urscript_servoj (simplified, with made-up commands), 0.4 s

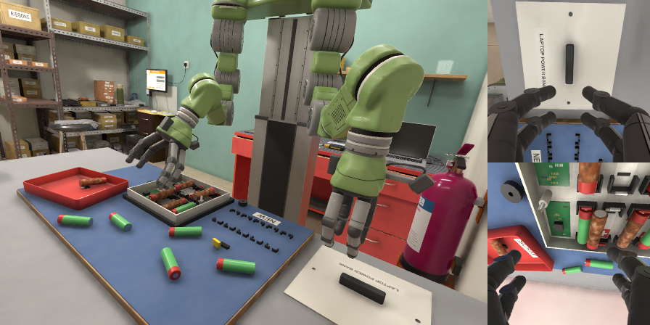R joints -32 -20 52 80 123 102 85, 533 -37 96, 59 -13 -80, 2 99 -15, 105, tips 18 -66 147, 18 55 149, -18 65 147, -18 -65 147. L joints 30 0 53 60 61 -149 -150, 471 424 88, 0 0 -100, 100 -2 0, 31, tips 19 24 147, 18 -24 147, -18 -24 146, -18 24 146. Torso joints 711. Base. Camera 878 489 314, -78 -55 -28, -59 80 9
right: servoj([-0.5646, -0.3486, 0.9111, 1.3937, 2.1473, 1.7782, 1.4825])
right: rq_move(42)
right: set_thumb([0.018, -0.066, 0.147])
right: set_index([0.018, 0.055, 0.149])
right: set_middle([-0.018, 0.065, 0.147])
right: set_ring([-0.018, -0.065, 0.147])
left: servoj([0.5254, -0.0032, 0.9198, 1.0538, 1.0602, -2.5946, -2.6229])
left: rq_move(192)
left: set_thumb([0.019, 0.024, 0.147])
left: set_index([0.018, -0.024, 0.147])
left: set_middle([-0.018, -0.024, 0.146])
left: set_ring([-0.018, 0.024, 0.146])
set_torso([0.711])
set_base([0.000, 0.000, 0.0000])

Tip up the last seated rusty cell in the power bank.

right: servoj([-0.5916, -0.3164, 0.8978, 1.3824, 2.1659, 1.7780, 1.5252])
right: rq_move(22)
right: set_index([0.018, 0.065, 0.147])
right: set_middle([-0.018, 0.066, 0.147])
right: set_ring([-0.018, -0.066, 0.147])
left: servoj([0.5255, -0.0019, 0.9181, 1.0537, 1.0593, -2.5933, -2.6240])
left: set_thumb([0.019, 0.023, 0.146])
left: set_middle([-0.018, -0.023, 0.146])
left: set_ring([-0.018, 0.023, 0.146])
set_base([0.000, 0.000, 0.0004])
